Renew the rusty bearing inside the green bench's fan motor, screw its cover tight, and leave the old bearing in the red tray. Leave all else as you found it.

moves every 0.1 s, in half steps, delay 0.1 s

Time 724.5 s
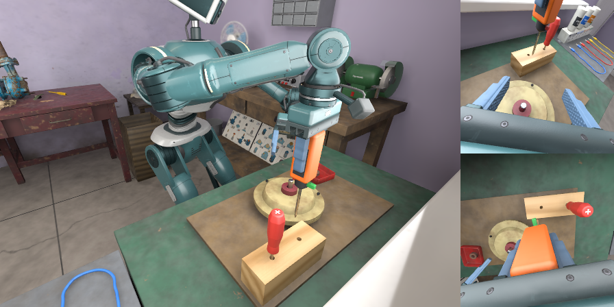C528 R538557357500600499428499430042e469523375 L544574395474549417404491525090e571571510

R490514581502462500500 L499474482462530504500
R493510564502470500500 L501476484466528504500
R496506544502480500500 L499480486470524503500
R499502522500490500500 L498488494480516503500
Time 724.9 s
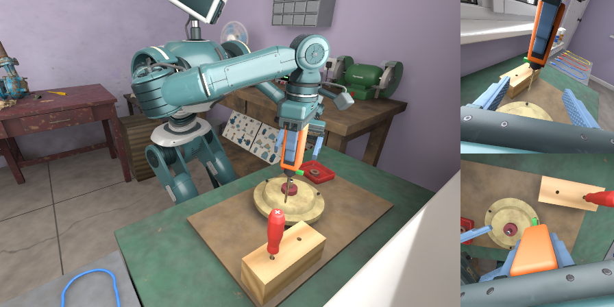C528 R537560372500600499448499415042e464525373 L544568392456526414411497545090e569575511

R498500508500496500500 L498494498492506500500
hold
L500500500
L498502498
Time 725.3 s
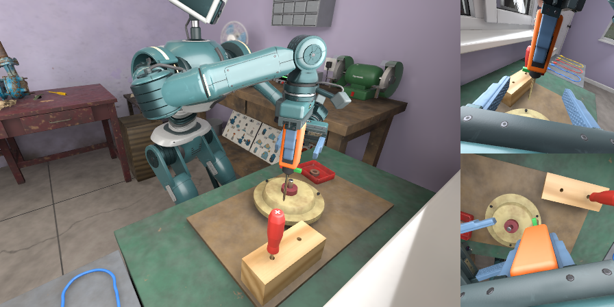C528 R536560374500600499450499413042e464526373 L544567391451521415413500550090e567577509

L489504481
L478508459
L469512439500500498500
L465514432
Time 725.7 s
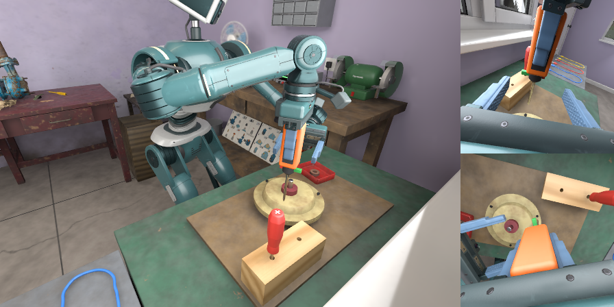C528 R536560374500600499450499413042e464526373 L541568385451521415413500550090e565577506

R500498500 L463512438
L468510454
L475506479
L480502501
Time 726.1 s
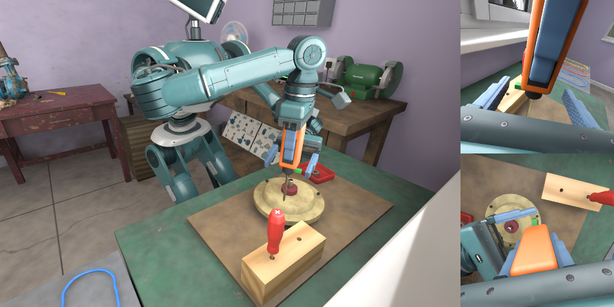C528 R536560374500600499450499413042e464526373 L534571374451521415413500550090e559575494

L483500511
L483500511
L488500507
hold
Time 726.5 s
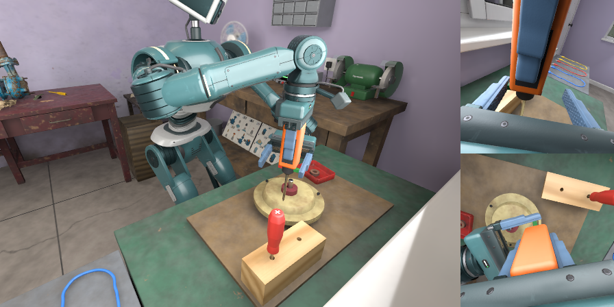C528 R536560374500600499450500413042e464526373 L531571375452521415413500549090e559575495

hold
hold
L516498499
L536494502
L550488532
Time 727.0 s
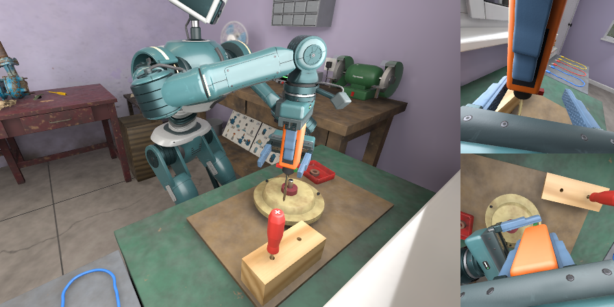C528 R536560374500600499450499413042e464526373 L532571375452521415413500549090e559575495

L555484567502500500482e537508560
L563488591510492500500e552502582
R500500500 L567496595520484497500e558488589
R500518500 L565508591532476496500e558472585
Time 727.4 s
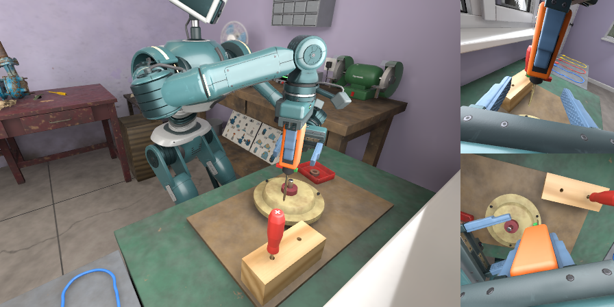C528 R536560374500600499450500413042e464526373 L543568387454524415412499547080e566576506

R500536502 L562514585538472496500
R500546502 L562518585542468494500
R500542502502500498500 L562520585542468494500
R500524502 L562520585540468494500
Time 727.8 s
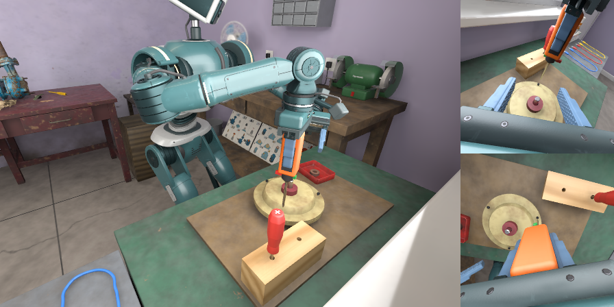C528 R537567374500600499450499413042e463529372 L556571406472547416404492528072e577569522

L562520587542468494500
L560518589542468494500
L560518589542468494500
L560518589542468494500
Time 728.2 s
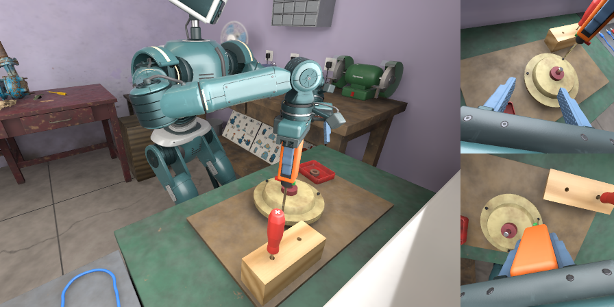C528 R537570374501600500450501413042e462530372 L569575424493570429400492502072e582561533

L558516587540470496500
L548512574534476496500
L533510552524482497500
L517504527514490497500
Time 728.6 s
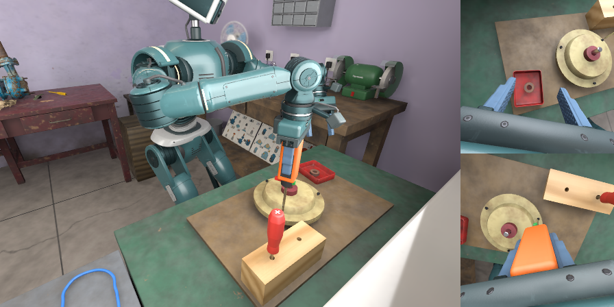C528 R537570374501600500450501413042e463530372 L580578442508587451402498480072e584554539

L506502510
hold
hold
hold
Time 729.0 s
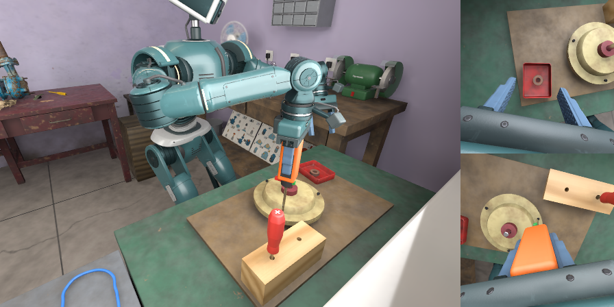C528 R537570374501600500450501413042e463530372 L583579445511590457403500475072e585553539

R498504500
R496510498
R496512498
R498512498
R498512500
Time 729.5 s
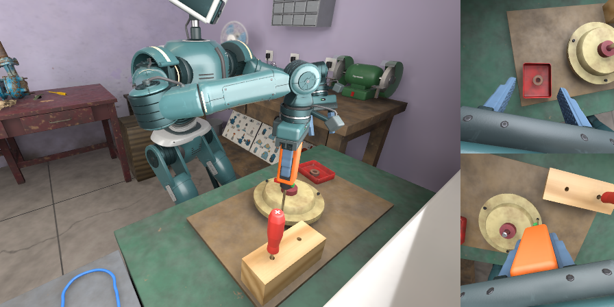C528 R536572374501600500450501413042e462531372 L583579445511590457403500476072e585553539

R500514500
R500518500
hold
hold
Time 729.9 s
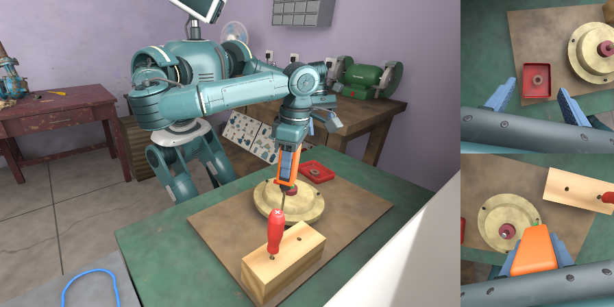C528 R536573374501600499450500413042e462532372 L583579445511590457403500476072e585553539

hold
R500520500
hold
R500520500
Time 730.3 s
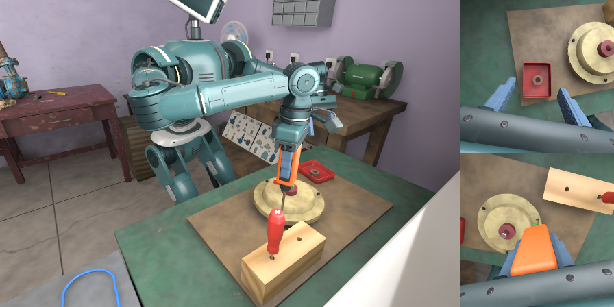C528 R536573374501600499450500413042e462532372 L583579445511590457403500476072e585553539

R500522500
hold
hold
hold
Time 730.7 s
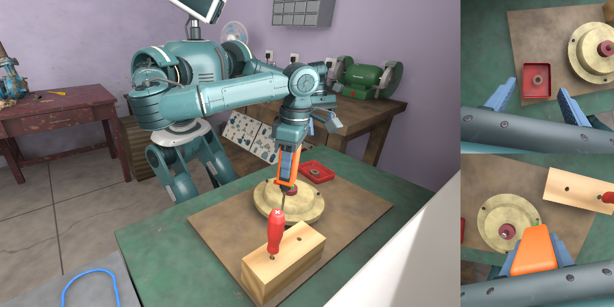C528 R536573374501600499450500413042e462532372 L583579445511590457403500476072e585553539

R500522498
hold
hold
hold
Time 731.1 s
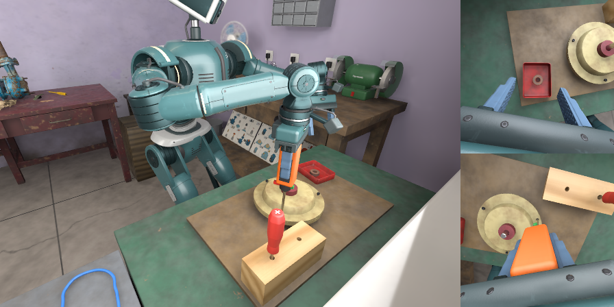C528 R536573374501600499450500413042e462532372 L583579445511590457403500476072e585553539

R500522500
hold
hold
hold
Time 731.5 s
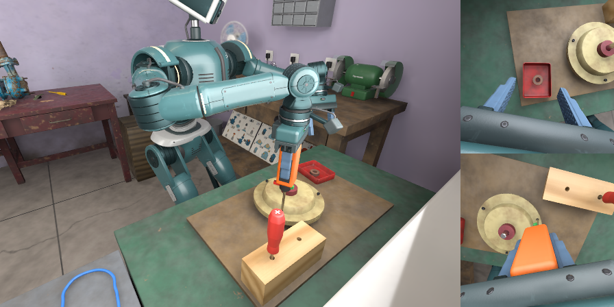C528 R536573374501600499450500413042e462532372 L583579445511590457403500476072e585553539

R500522500
hold
hold
hold
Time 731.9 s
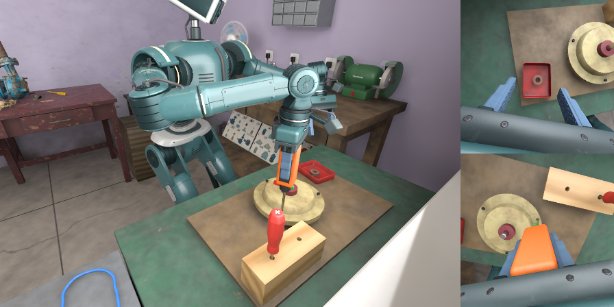C528 R536574374501600499450500413042e462532372 L583579445511590457403500476072e585553539

hold
R500522498
hold
hold
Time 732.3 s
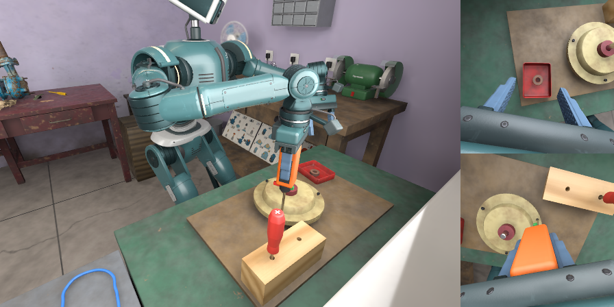C528 R536574374501600499451500413042e462532372 L583579445511590457403500476072e585553539

hold
R500520500
hold
hold
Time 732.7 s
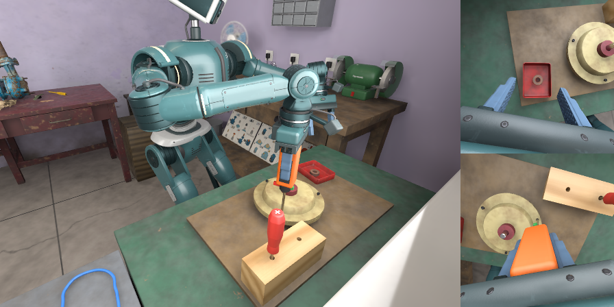C528 R536574374501600499452500412042e462532372 L583579445511590457403500476072e585553539

hold
hold
R500522498
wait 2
R500522498502502500500
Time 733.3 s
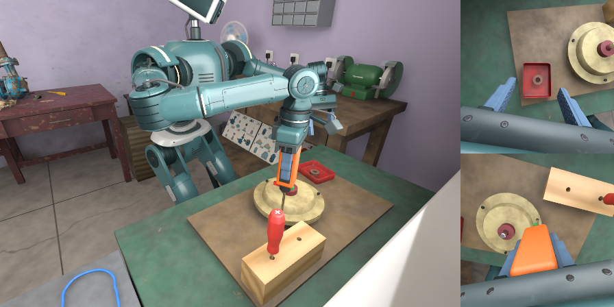C528 R536574374501600499452500412042e462532372 L583579445511590457403500476072e585553539

R500518498502500500500
R500498498
R498474504
R497450524500500500500
R495432554
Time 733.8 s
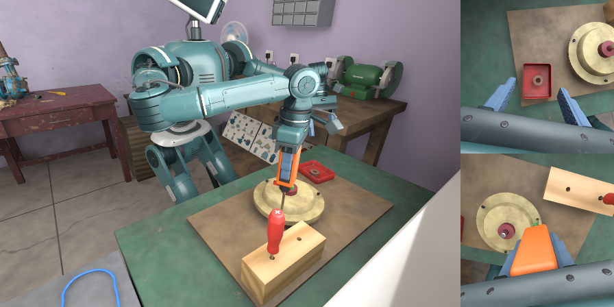C528 R536572374501600500452501412042e462532372 L583579445511590457403500476072e585553539

R492460584500500502500
R493486598500502502500
R491498607e518480507
R489500611500502502500e520472509
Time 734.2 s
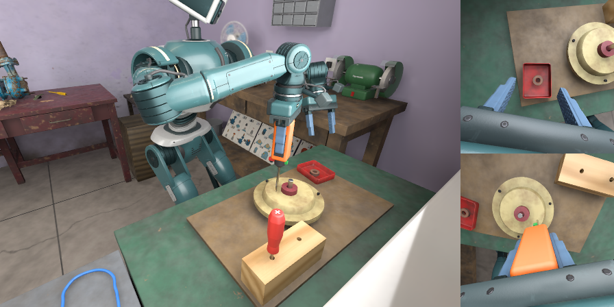C528 R535565392501600499452500412042e464528373 L583579445511590457403500476072e585553539

R489502607
R493508594
R495522562
R497534528
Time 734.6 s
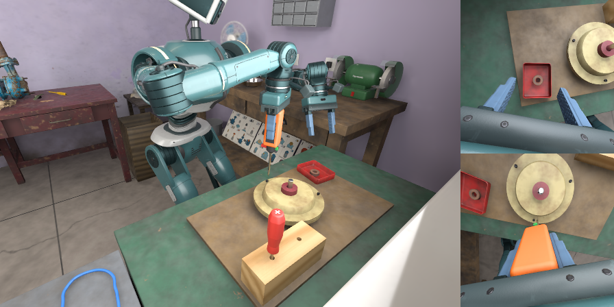C528 R533566413500600499451499413042e469525375 L583579445511590457403500476072e585553539

R498526508
hold
hold
R500498498500502500500
hold
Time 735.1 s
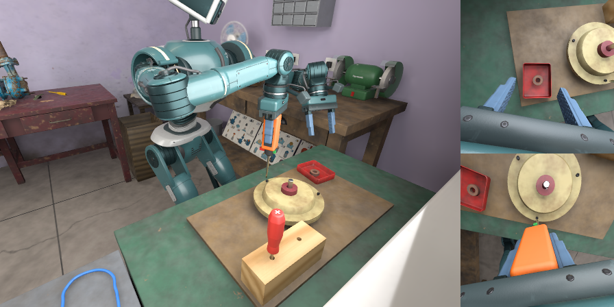C528 R533570415500600499451500413042e470527375 L583579445511590457403500476072e585553539

L500500500
R500500500
R504504500
R506510500
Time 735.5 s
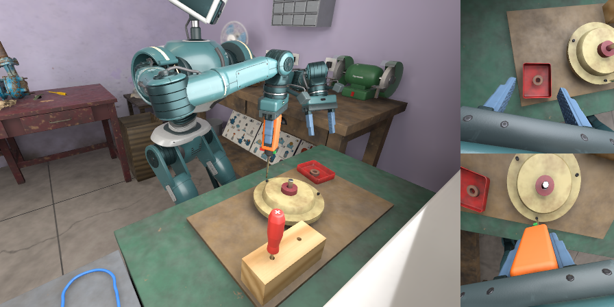C528 R533571415500600499450500413042e470527375 L583579445511590457403500476072e585553539

R504512500
R500514500
R500512500
R500514500
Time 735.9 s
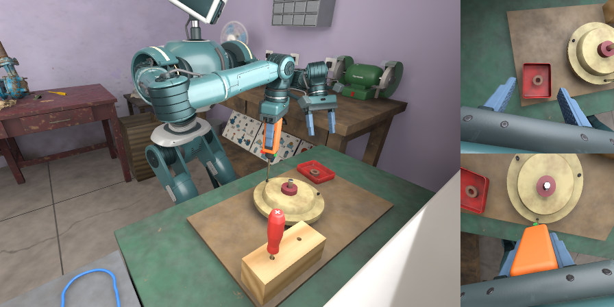C528 R533573415500600500450500413042e471528375 L583579445511590457403500476072e585553539

R500516500
R500518500
hold
hold
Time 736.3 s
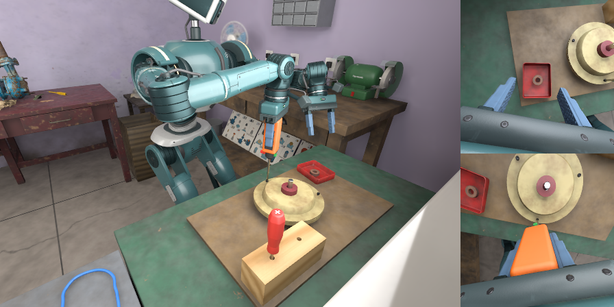C528 R533573415500600499450499413042e471528375 L583579445511590457403500476072e585553539

R500518498
hold
hold
hold
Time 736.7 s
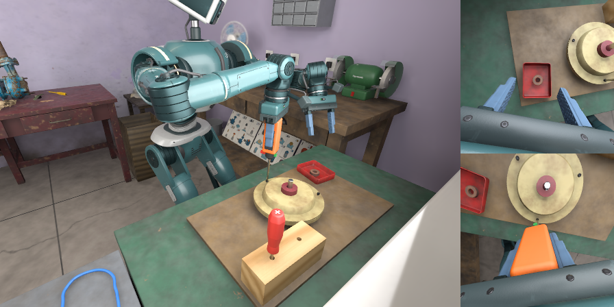C528 R533573415500600499450500413042e471529375 L583579445511590457403500476072e585553539

hold
R500518500
hold
R500518500
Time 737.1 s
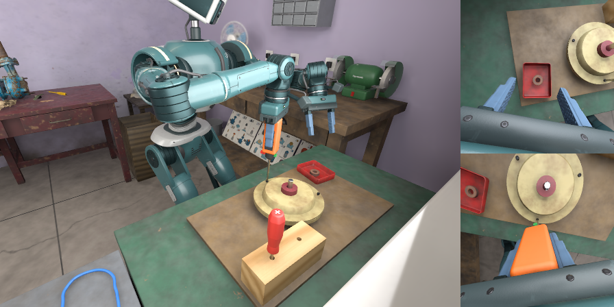C528 R533573415500600499450499413042e471529375 L583579445511590457403500476072e585553539

hold
R500518498
hold
R500518498
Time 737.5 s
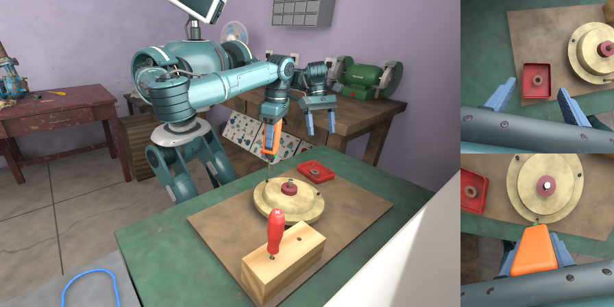C528 R533574415500600499450499413042e471529375 L583579445511590457403500476072e585553539

hold
R500518500
hold
R500518500
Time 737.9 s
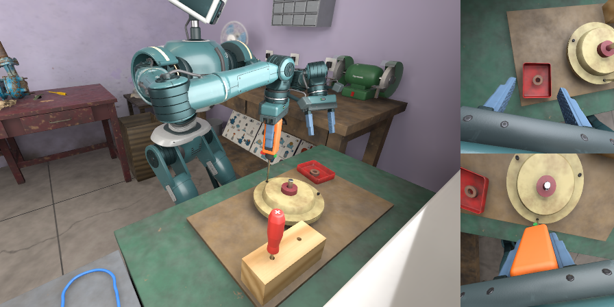C528 R533574415500600499450499413042e471529375 L583579445511590457403500476072e585553539

hold
R500518498
hold
R500518498
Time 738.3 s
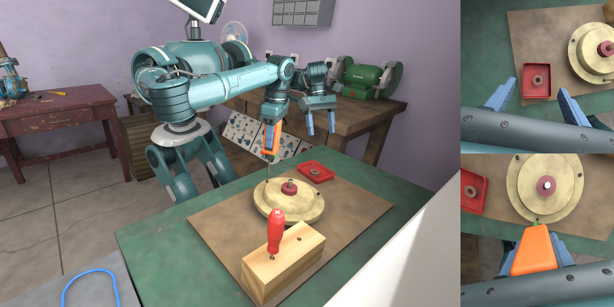C528 R533574415500600499450499413042e471529375 L583579445511590457403500476072e585553539

hold
hold
hold
R500518500
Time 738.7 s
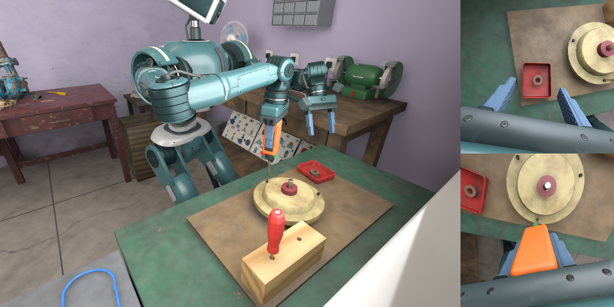C528 R533574415500600499451500413042e471529375 L583579445511590457403500476072e585553539

hold
hold
hold
hold
hold
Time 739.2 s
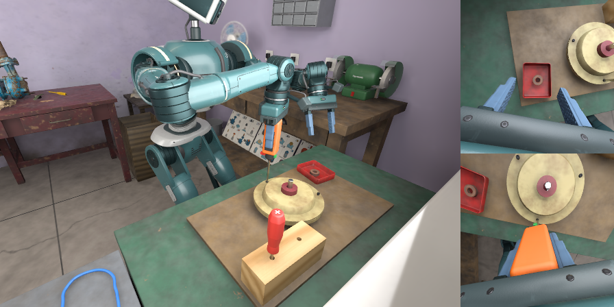C528 R533574415500600499451499413042e471529375 L583579445511590457403500476072e585553539

hold
hold
hold
hold
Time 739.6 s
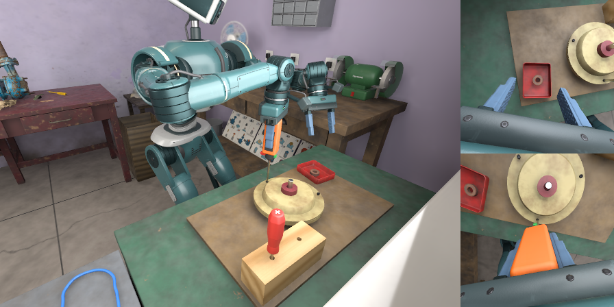C528 R534574415500600499452500412042e471529375 L583579445511590457403500476072e585553539

hold
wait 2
R498520498500502500500
R500516498500500500500
R500496498
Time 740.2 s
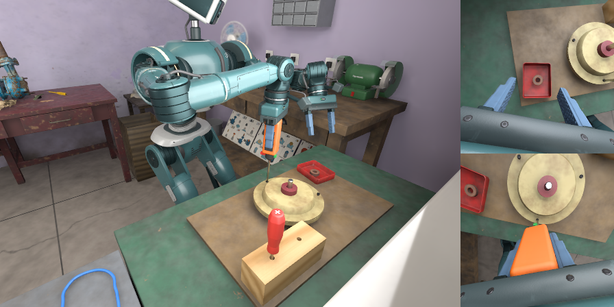C528 R533574415500600499452499412042e471529375 L583579445511590457403500476072e585553539

R504472496
R521448487500500500500
R543436478
R571462469
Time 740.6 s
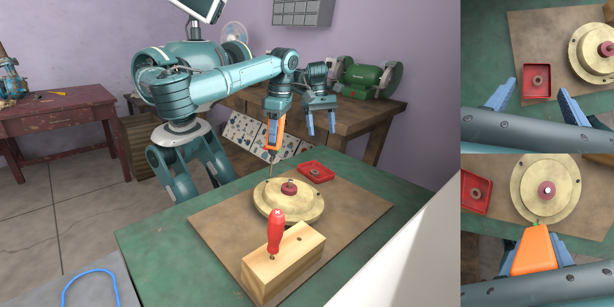C528 R536568413500600500452500412042e472527376 L583579445511590457403500476072e585553539

R590486458500502500500
R598498453
R598500453
R594502455
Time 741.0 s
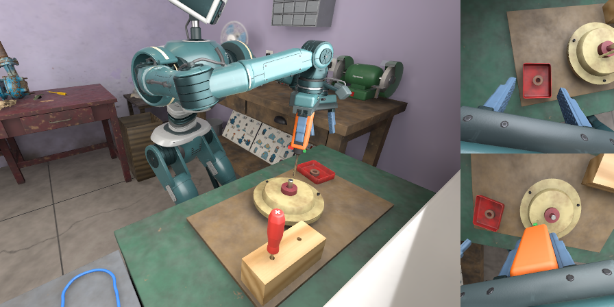C528 R554564405499600500451500413042e483524382 L583579445511590457403500476072e585553539

R584508458498502498500
R555522471
R525534487
R508526496500500498500
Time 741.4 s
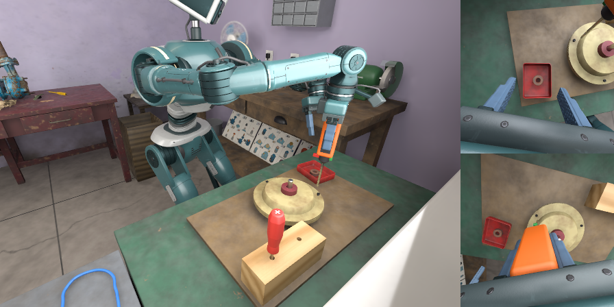C528 R569568398499600500450499413042e495524392 L583579445511590457403500476072e585553539

hold
hold
R500498502
hold
R502504500
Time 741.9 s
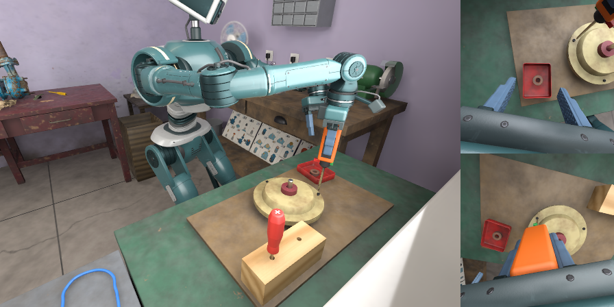C528 R569570397500600500450500413042e495526392 L583579445511590457403500476072e585553539

R504510500
R502514500
R500512500
R500512500
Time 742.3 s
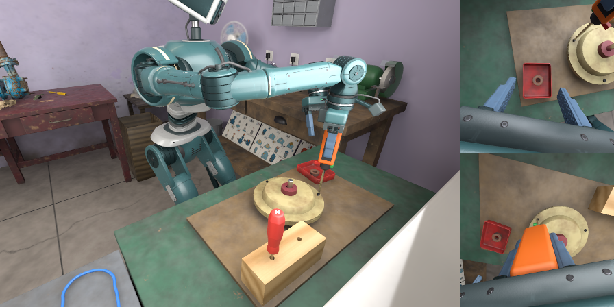C528 R570573397500600500450500413042e496527392 L583579445511590457403500476072e585553539

R500512500
R500516502
R500518500
R500520500
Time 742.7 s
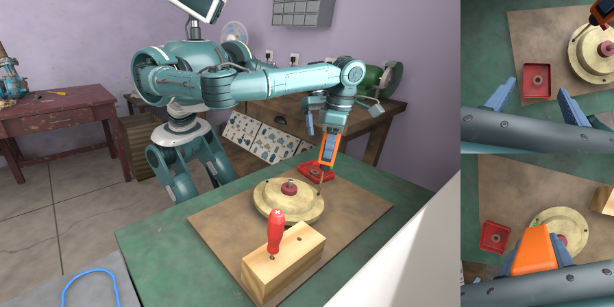C528 R570573397500600499450499413042e496527392 L583579445511590457403500476072e585553539

hold
hold
hold
hold
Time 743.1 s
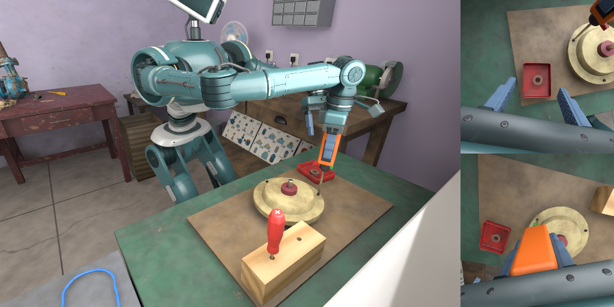C528 R570573397500600499450500413042e496527392 L583579445511590457403500476072e585553539

R500520500
hold
R500522500
hold
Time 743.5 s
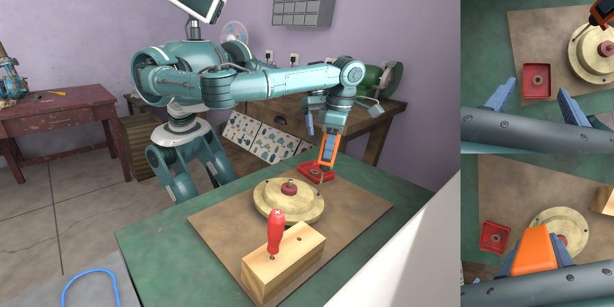C528 R570573397500600499451499413042e496527392 L583579445511590457403500476072e585553539

hold
hold
hold
R500522500
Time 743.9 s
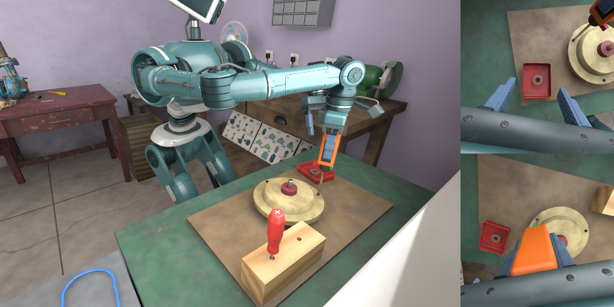C528 R570574397500600499451499413042e496527392 L583579445511590457403500476072e585553539

hold
hold
R500522500
hold
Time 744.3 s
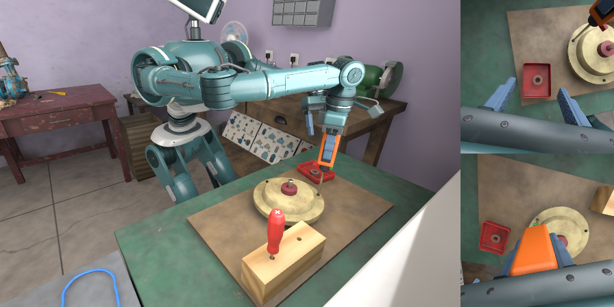C528 R570574397500600499451499413042e496528392 L583579445511590457403500476072e585553539

hold
R500522500
hold
hold
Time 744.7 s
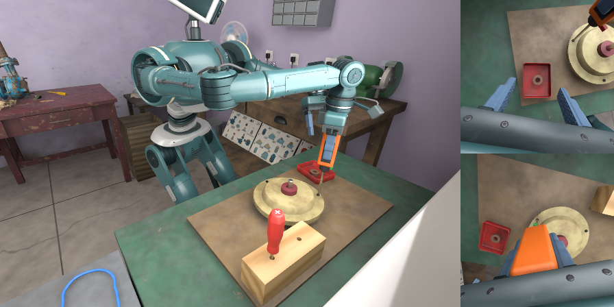C528 R570574397500600499450499413042e496528392 L583579445511590457403500476072e585553539

hold
R500522500
hold
hold
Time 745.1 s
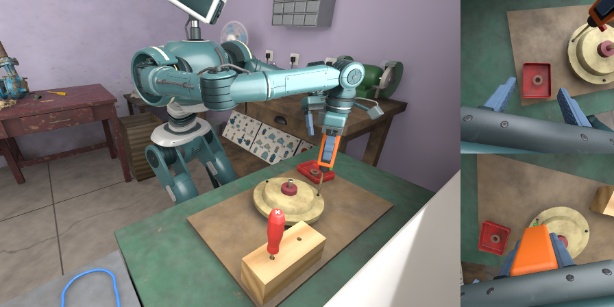C528 R570574397500600499451499413042e495528392 L583579445511590457403500476072e585553539

hold
hold
R500522500
hold
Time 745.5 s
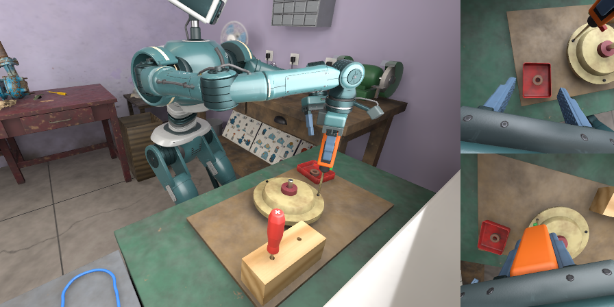C528 R570574397500600499452499412042e496528392 L583579445511590457403500476072e585553539

hold
hold
R502522500502502500500
R502518500502500500500
R502500500
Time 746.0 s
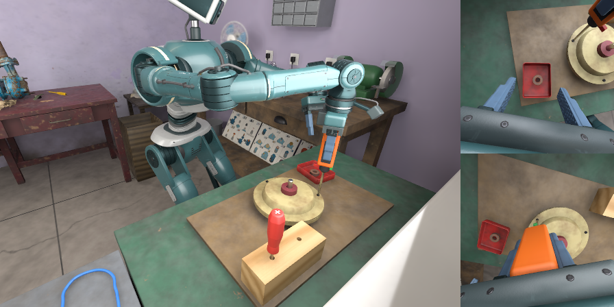C528 R570574397500600499453499412042e496528392 L583579445511590457403500476072e585553539

R500476500
R498438496
R491404486500504498500
R474426459498512500500
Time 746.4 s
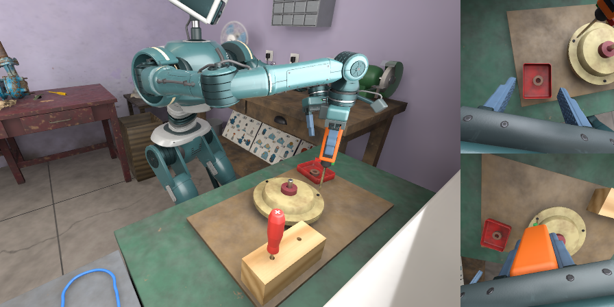C528 R570566396501600500452500412042e495525392 L583579445511590457403500476072e585553539

R458468428500520502500
R450494410500524500500
R448498412500524500500
R446500413500526500500
